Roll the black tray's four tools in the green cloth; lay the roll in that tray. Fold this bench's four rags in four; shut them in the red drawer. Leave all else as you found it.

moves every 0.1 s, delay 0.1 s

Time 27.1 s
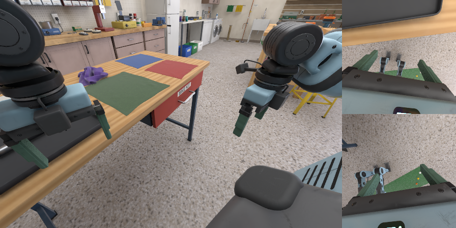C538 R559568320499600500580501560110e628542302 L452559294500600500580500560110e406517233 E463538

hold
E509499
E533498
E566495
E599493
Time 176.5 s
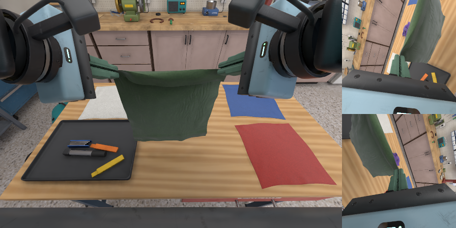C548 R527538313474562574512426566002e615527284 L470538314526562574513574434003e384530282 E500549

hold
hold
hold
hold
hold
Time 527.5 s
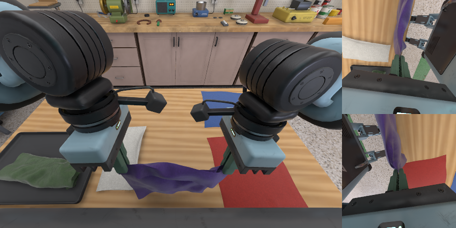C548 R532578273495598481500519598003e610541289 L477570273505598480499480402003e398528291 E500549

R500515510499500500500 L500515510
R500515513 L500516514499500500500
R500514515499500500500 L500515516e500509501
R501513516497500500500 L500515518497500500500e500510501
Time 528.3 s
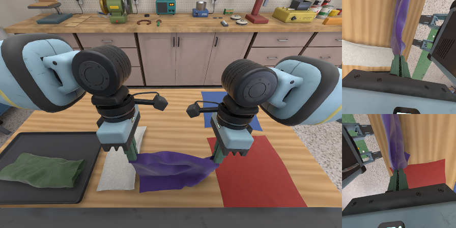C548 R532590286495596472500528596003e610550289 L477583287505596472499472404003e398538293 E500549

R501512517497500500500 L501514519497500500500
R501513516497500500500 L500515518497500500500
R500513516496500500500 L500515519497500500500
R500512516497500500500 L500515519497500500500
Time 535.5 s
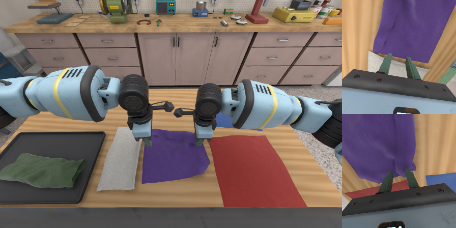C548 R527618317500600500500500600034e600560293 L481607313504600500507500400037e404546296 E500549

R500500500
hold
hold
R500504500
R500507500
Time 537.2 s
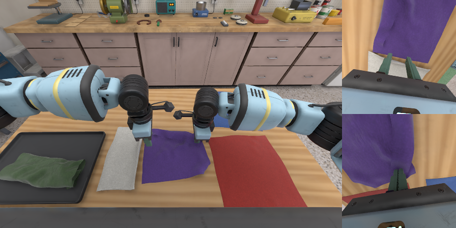C548 R527622319500600500500500600000e599562293 L481607313504600500507500400037e404546296 E500549

hold
hold
hold
R500499498
R500498496
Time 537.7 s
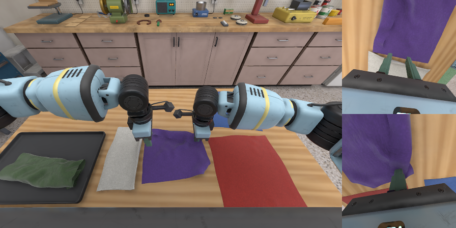C548 R527622319500600500500500600000e599562293 L481607313504600500507500400037e404546296 E500549

R500497495
R500498494
R500500493
R500502493
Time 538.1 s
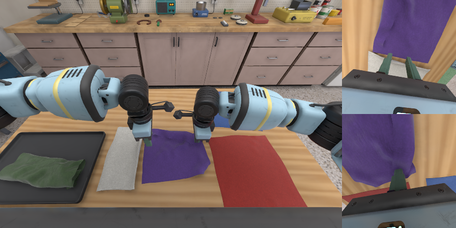C548 R527621317500600500500500600000e600562293 L481607313504600500507500400037e404546296 E500549

R500502494
R500502496
hold
R500501499
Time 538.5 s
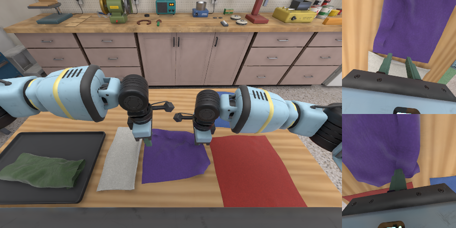C548 R527622315500600500500500600000e601562292 L481607313504600500507500400037e404546296 E500549

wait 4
R500501500
R500502500
R500502500
R499502504
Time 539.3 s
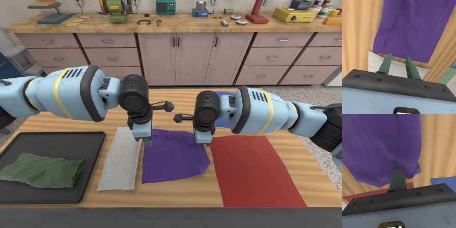C548 R527623315500600499500500600000e601563292 L481607313504600500507500400037e404546296 E500549

R499502507
R499501509
R499501509
R499502510
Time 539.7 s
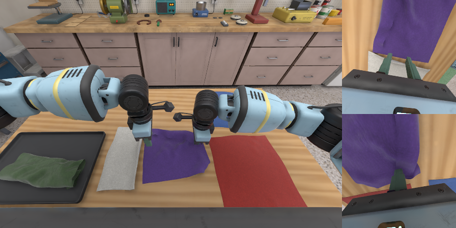C548 R526623318500600499500501600000e599563293 L481607313504600500507500400037e404546296 E500549

R499502510
R499502510
R499501509
R500501509
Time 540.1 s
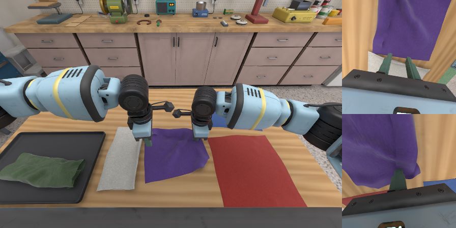C548 R526624322500600499500501600000e597563294 L481607313504600500507500400037e404546296 E500549

R500502509
R500502506 L500500500
hold
hold
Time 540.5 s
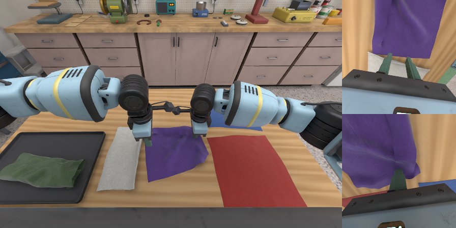C548 R526624325500600500500500600000e596563294 L481607313504600500507500400037e404546296 E500549

L505501497500499498493
L511501492500498497480
L516501488500498496500
L520502487501498495489
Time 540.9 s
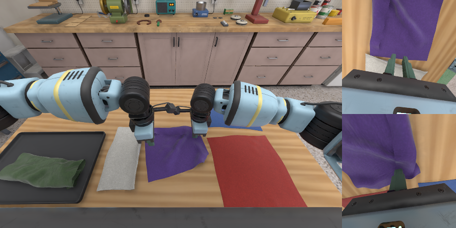C548 R526624325500600500500500600000e596563294 L485607310508600501509500400017e405547297 E500549

L523503485501497494500
L524503485500497494494e509504504
L523504486500497494500
L521504488501497494500
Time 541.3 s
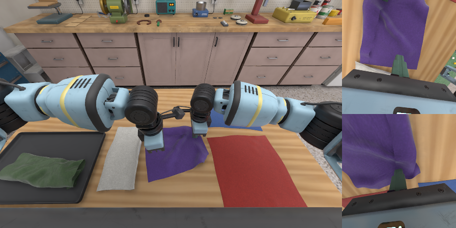C548 R525623325500600500500500600000e596563294 L495609304517599502513500401000e409549298 E500549

L520506489502497495500
L520509490503497495500
L520514491505496495500
L520517492507495495500
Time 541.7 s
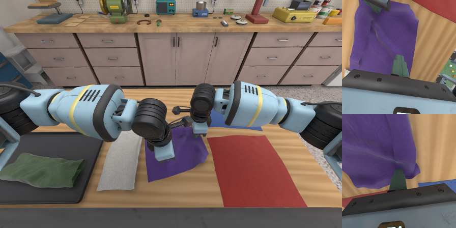C548 R525623325500600500500500600000e596563294 L504613299524597508518504402000e414554299 E500549

L519518494508495495500
L517517495507496495500
L513514496506496496500
L509510497505497498500e509507501
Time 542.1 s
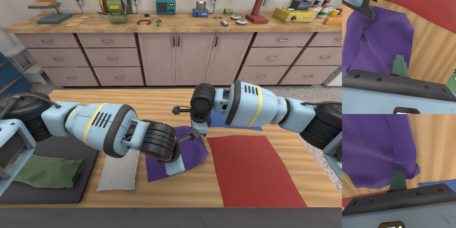C548 R525623325500600500500500600000e596563294 L511620297529594520526512404000e419561300 E500549

L505505499503499499500e506502501
L502502500e501500500
Le499500500
hold
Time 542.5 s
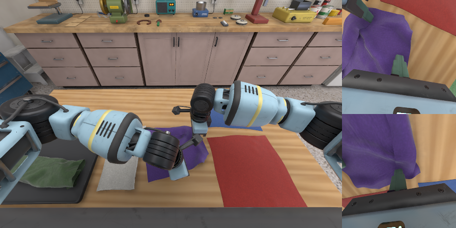C548 R526624325500600500500500600000e596563294 L512621297530593523527515405000e421561300 E500549

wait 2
L500501501
L500502500
L500503500
hold
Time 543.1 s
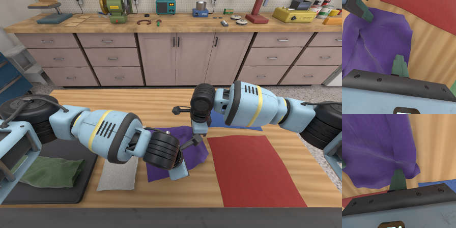C548 R526623325500600500500500600000e596563294 L512622297530593523527515405000e421562300 E500549

L500502500
L500503500
L500503500
L500503500
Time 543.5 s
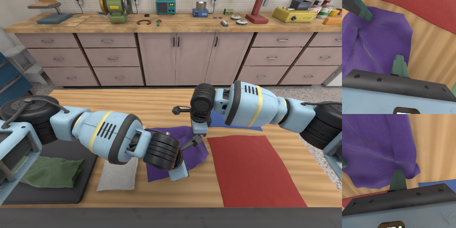C548 R526623325500600500500500600000e596563294 L512623297530593523527515405000e421562300 E500549

L500504500
R500500500 L500500500
hold
hold
hold
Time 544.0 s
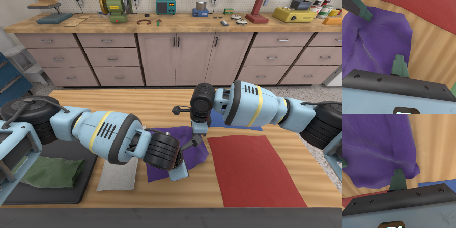C548 R525623325500600500500500600000e596563294 L512622297530593523527515405000e421562300 E500549

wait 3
R500501500
R500502501
R499502505
R498502509
R498502512
R498501512
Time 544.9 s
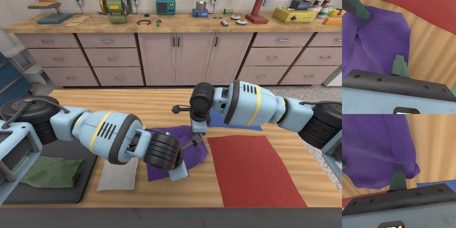C548 R525623327500600500500500600000e595563295 L512623297530593523527515405000e421562300 E500549

R498501512
R498501512
R498501512
R497501512
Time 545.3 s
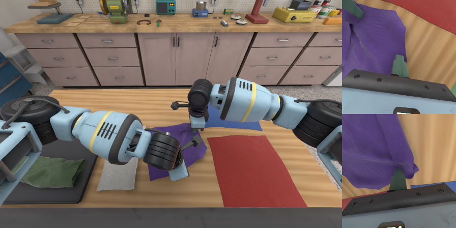C548 R524623332500600500500500600000e592562296 L512623297530593523527515405000e421562300 E500549

R497501513
R498501513
R498501512
R497500512
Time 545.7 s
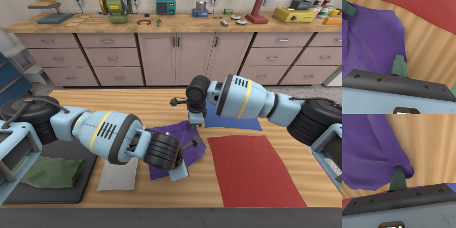C548 R523623337500600500500500600000e589562297 L512622297530593523527515405000e421562300 E500549

R497501512
R497501512
R498501512
R498501512
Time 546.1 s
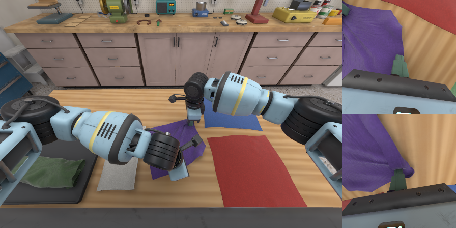C548 R522623342500600500500500600000e585562298 L512623297530593523527515405000e421562300 E500549

R498501512
R498501512
R498501512
R497501512
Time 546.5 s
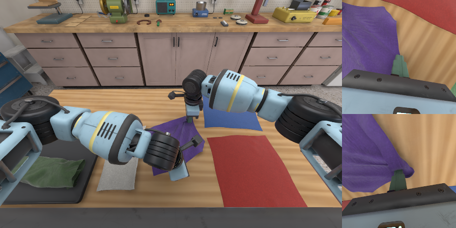C548 R521623347500600500500500600000e581562299 L512623297530593523527515405000e421562300 E500549

R497501512
R497501512
R498501512
R498501511
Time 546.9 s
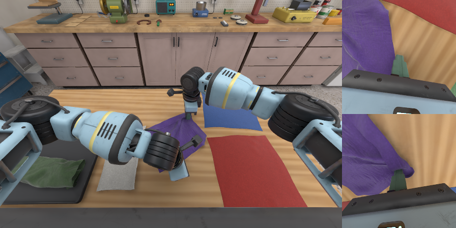C548 R520623352500600500500500600000e577561300 L512623297530593523527515405000e421562300 E500549

hold
R499501503
hold
hold
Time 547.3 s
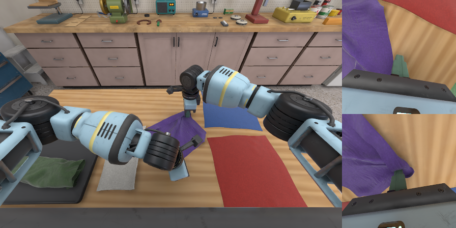C548 R520623354500600500501500600000e575561301 L512623297530593523527515405000e421562300 E500549

L500496503497501500500
L502491507494502500500
L504487511492503501500
L506487512491504501500
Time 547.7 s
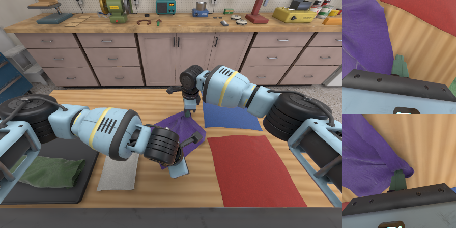C548 R520623354500600500500500600000e575561301 L513620298530594517525509404000e421560300 E500549

L508488514492504501500
L508492517495503501500
L510496521499503501500
L512500524502502502500
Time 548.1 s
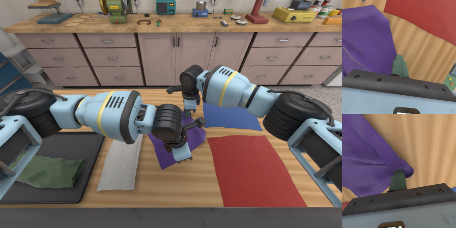C548 R520623354500600500500500600000e575561301 L516616305529596506519500402000e424557301 E500549

L514501527504502503500
L514501528504502503500
L513501525504501503500
L510501520505500503500e517494502
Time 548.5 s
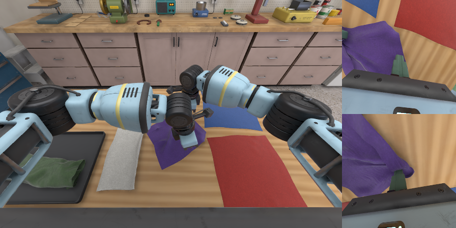C548 R520623354500600500500500600000e575561301 L522616316525596509516505401000e433556302 E500549

L507505513505500502500e511496501
L504509507505500501500
L501513503504500500500
L500512502503499500500
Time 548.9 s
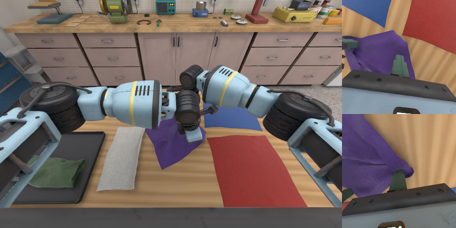C548 R520623354500600500500500600000e575561301 L525618321522596516516513402000e436556303 E500549

L500508501
hold
hold
hold
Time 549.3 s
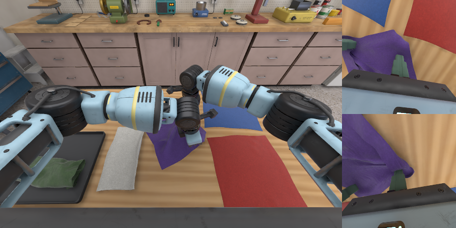C548 R520623354500600500500500600000e575561301 L525621322522596518517514402000e437557302 E500549

L500501500
L500503500
L500504500
L500504500
L500504501
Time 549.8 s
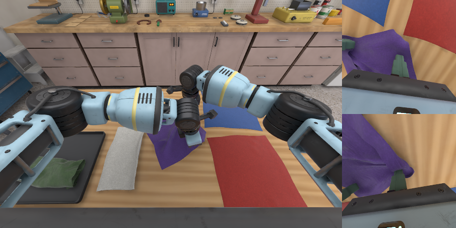C548 R520623354500600500500500600000e575561301 L525623322522596518517514402000e437558302 E500549

L500504501
R500501500 L500504500
hold
L500504498
L500504493
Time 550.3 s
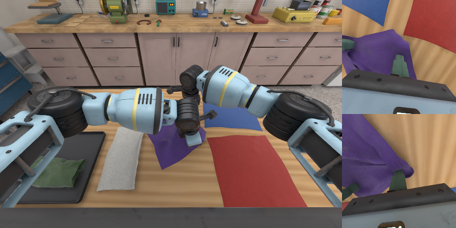C548 R520623354500600500500500600000e575561301 L525623322523596518517515402000e437558302 E500549

L500504489
L500504487
L500504487
L500504486
